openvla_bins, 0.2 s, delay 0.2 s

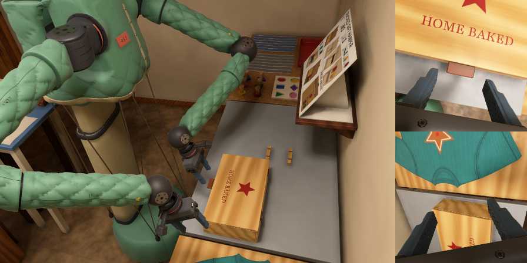R -11 304 1030, 49 66 56, -86 30 41, 74. L 31 175 1320, 49 73 48, -28 65 -71, 66. Base. Camera 1129, -10 -75 -65

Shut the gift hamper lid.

128 128 128 128 128 128 172 126 120 121 128 128 128 153 128 128 128
